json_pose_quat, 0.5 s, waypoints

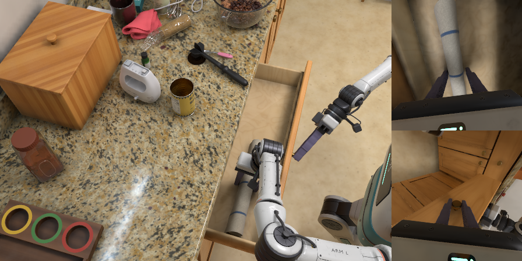R 368 -79 790, 34 78 -52, -7 58 81, 30. L 487 74 759, 18 2 -98, 98 13 18, 57. Base. Camera 373 601 1946, 26 -46 -85, -90 -43 -4
{"right": {"position": [0.368, -0.079, 0.790], "rotation": [0.170, 0.049, 0.871, 0.458], "gripper": 0.030}, "left": {"position": [0.487, 0.074, 0.759], "rotation": [0.060, 0.656, 0.750, 0.065], "gripper": 0.057}, "base": [0.000, 0.000, 0.000]}

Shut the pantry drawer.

{"right": {"gripper": 0.021}, "left": {"position": [0.478, 0.088, 0.908], "rotation": [0.058, 0.659, 0.747, 0.068]}}
